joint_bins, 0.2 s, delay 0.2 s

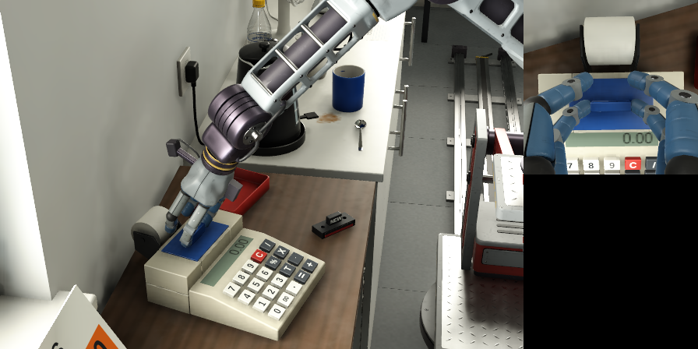R joints 59 45 84 150 -37 -23, 606 -659 107, -11 -41 -90, -97 25 0, 37, tips 18 -27 147, 18 26 147, -18 30 148, -18 -31 148. Torso joints 344. Camera 1798 -296 943, -84 -17 -51, -18 98 -2

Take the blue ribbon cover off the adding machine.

128 127 128 128 127 128 76 128 128 128 128 128 128 128 127 128 128 130 127 128
